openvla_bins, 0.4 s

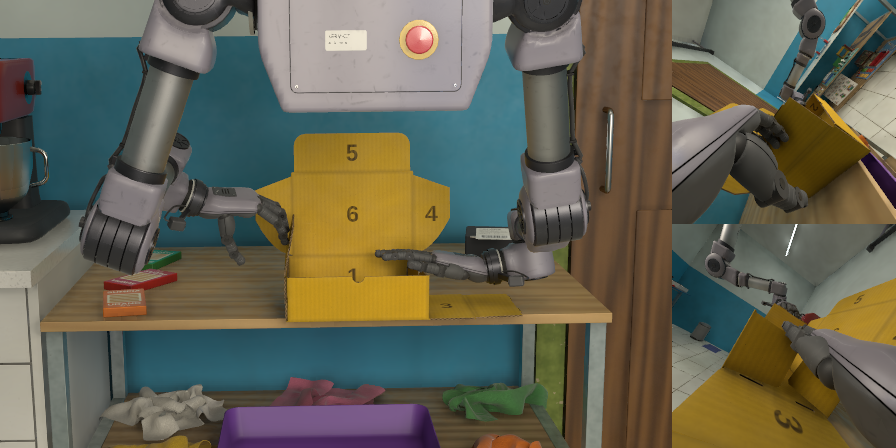R 144 138 1849, -67 74 8, -74 -67 -4, 30, tips 56 104 74, 30 143 97, 5 154 102, -20 145 97, -44 122 85. L -129 39 1813, 41 76 50, -89 46 4, 69, tips 15 -2 124, 24 -87 125, 5 -85 125, -15 -92 122, -38 -94 107. Base. Camera 1309, -1 -98 -18

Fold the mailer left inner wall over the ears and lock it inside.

129 128 122 123 129 129 85 128 128 128 128 128 128 128 128 128 128 128 128 128 128 128 166 149 138 142 156 127 144 128 122 128 127 135 128 128 133 128 128 133 128 129 132 129 128 128 128
